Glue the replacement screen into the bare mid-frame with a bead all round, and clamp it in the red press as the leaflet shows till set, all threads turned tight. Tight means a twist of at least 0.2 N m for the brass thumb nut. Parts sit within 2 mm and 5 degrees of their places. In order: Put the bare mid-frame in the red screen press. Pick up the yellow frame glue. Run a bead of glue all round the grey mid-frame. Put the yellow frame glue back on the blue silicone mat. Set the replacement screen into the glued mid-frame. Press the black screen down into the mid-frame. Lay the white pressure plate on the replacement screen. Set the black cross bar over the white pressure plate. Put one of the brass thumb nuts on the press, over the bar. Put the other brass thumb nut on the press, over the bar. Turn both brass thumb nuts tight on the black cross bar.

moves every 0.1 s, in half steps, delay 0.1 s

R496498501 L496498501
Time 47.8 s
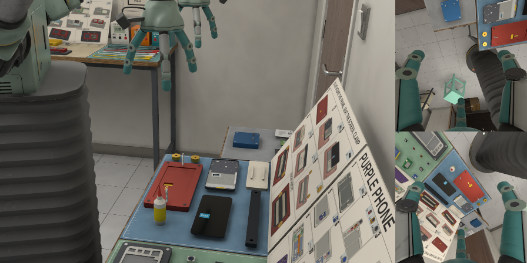C523 R483564473500600500484500599142t500418647i571541647m429541647e449497411 L500565569500600500516500401142t500582647i571459647m429459647e452518620

B501500495
B505499482
L498498500 B509498464
B513497447
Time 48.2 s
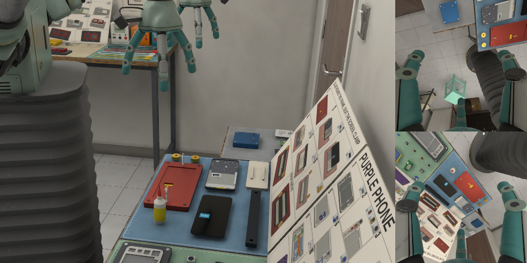C523 R482564470500600500487500599142t500418647i571541647m429541647e448497410 L501564566500600500513500401142t500582647i571459647m429459647e455518619

B516496435
B518495429
B518495429
R496496500 B516496435
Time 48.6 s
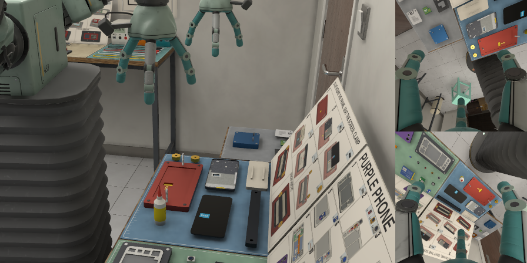C523 R479564452500600500505500600142t500418647i571541647m429541647e435497400 L516565542500600500495500400142t500582647i571459647m429459647e476518604

B514497446
B509497463
B505498482
hold
